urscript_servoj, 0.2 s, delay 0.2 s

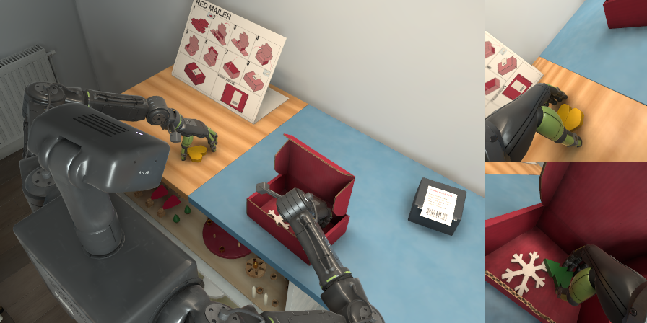R joints 57 28 -70 102 29 -80 62, 523 -71 881, 0 0 -100, 100 8 0, 38, tips 15 19 124, 21 72 125, 4 72 125, -13 66 122, -28 67 109. L joints 88 67 -112 92 84 -29 7, 526 351 874, 1 0 -100, -93 38 -1, 84, tips 15 3 125, 21 -95 126, 4 -98 125, -12 -97 122, -27 -95 107. Torso joints 438. Base. Camera -141 -454 1893, 51 47 -72, 68 -74 0
servoj([0.9876, 0.4936, -1.2150, 1.7745, 0.5129, -1.4004, 1.0779]) # right
rq_move(153) # right
set_thumb([0.015, 0.019, 0.124]) # right
set_index([0.021, 0.072, 0.125]) # right
set_middle([0.004, 0.072, 0.125]) # right
set_ring([-0.013, 0.066, 0.122]) # right
set_little([-0.028, 0.067, 0.109]) # right
servoj([1.5409, 1.1664, -1.9512, 1.6095, 1.4579, -0.5077, 0.1223]) # left
rq_move(31) # left
set_thumb([0.015, 0.003, 0.125]) # left
set_index([0.021, -0.095, 0.126]) # left
set_middle([0.004, -0.098, 0.125]) # left
set_ring([-0.012, -0.097, 0.122]) # left
set_little([-0.027, -0.095, 0.107]) # left
set_torso([0.438])
set_base([0.000, 0.000, 0.0000])

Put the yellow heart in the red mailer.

servoj([0.9873, 0.4913, -1.2174, 1.7695, 0.5134, -1.4009, 1.0763]) # right
rq_move(193) # right
set_thumb([0.016, 0.033, 0.121]) # right
set_index([0.021, 0.063, 0.124]) # right
set_middle([0.004, 0.065, 0.123]) # right
set_ring([-0.013, 0.066, 0.121]) # right
servoj([1.5390, 1.1652, -1.9513, 1.6069, 1.4640, -0.5100, 0.1167]) # left
rq_move(101) # left
set_thumb([0.016, -0.011, 0.127]) # left
set_index([0.021, -0.090, 0.127]) # left
set_middle([0.004, -0.093, 0.125]) # left
set_ring([-0.012, -0.093, 0.122]) # left
set_little([-0.028, -0.094, 0.107]) # left
set_base([0.000, 0.000, 0.0002])
